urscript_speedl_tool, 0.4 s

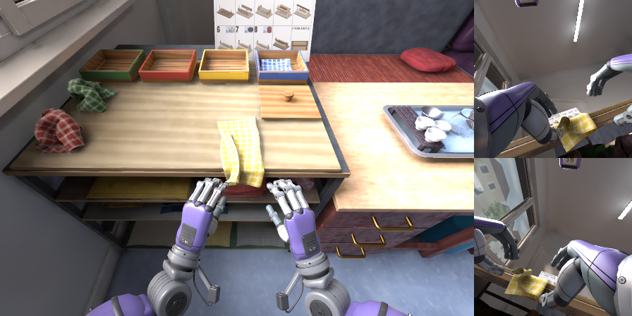R 82 428 235, -42 24 88, 0 -97 26, 59, tips 15 10 124, 21 84 125, 4 84 125, -12 85 122. L -34 425 247, 43 25 87, 0 96 -28, 30, tips 15 -24 124, 21 -69 125, 4 -69 125, -13 -70 122. Base. Head 0 50. Camera 434, 0 77 64, 100 0 0

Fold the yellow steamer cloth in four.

speedl(in_tool([0.000, 0.000, 0.000, 0.00, 0.00, 0.00]), a=5) # right
rq_move(96) # right
set_thumb([0.000, 0.000, 0.000]) # right
set_index([0.000, 0.000, 0.000]) # right
set_middle([0.000, 0.000, 0.000]) # right
set_ring([0.000, 0.000, 0.000]) # right
speedl(in_tool([-0.003, -0.013, 0.062, -0.04, 0.00, -0.02]), a=5) # left
rq_move(199) # left
set_thumb([0.002, -0.023, -0.006]) # left
set_index([0.000, 0.016, -0.005]) # left
set_middle([0.000, 0.009, -0.002]) # left
set_ring([0.000, 0.000, 0.000]) # left
set_base([0.000, 0.000, 0.000])
set_head([0.00, 0.00])
